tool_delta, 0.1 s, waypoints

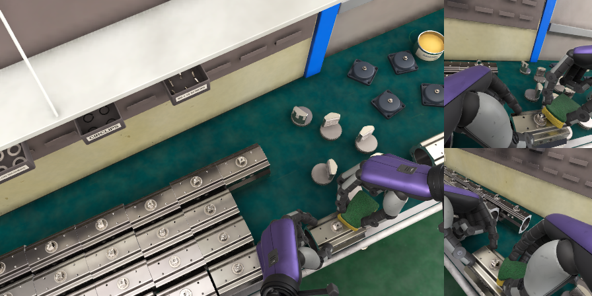R 329 1186 351, -30 92 -25, -72 -4 69, 43, tips 26 44 219, 42 112 220, 11 113 220, -17 71 113, -38 69 102. L 226 1209 290, 65 70 29, 42 -1 -91, 33, tips 27 -41 218, 27 -121 220, 11 -77 116, -18 -73 103, -38 -71 94. Camera 1322, -3 91 42, 100 3 0

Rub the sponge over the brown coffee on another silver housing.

R495501500500500500484t500507499i499496499m500496499r500500500l501500499 L497502505498499499485t499493499i499508498m500500500r500500500l501501500
